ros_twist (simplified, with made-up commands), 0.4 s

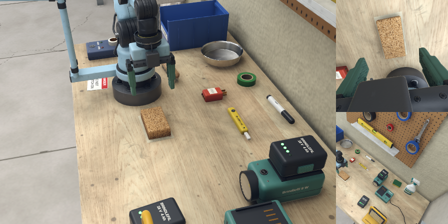R 182 19 133, 7 1 -100, 2 -100 0, 94. Camera 1050 -128 699, -78 17 -60, 23 97 -3

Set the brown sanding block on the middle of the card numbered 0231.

finished: true
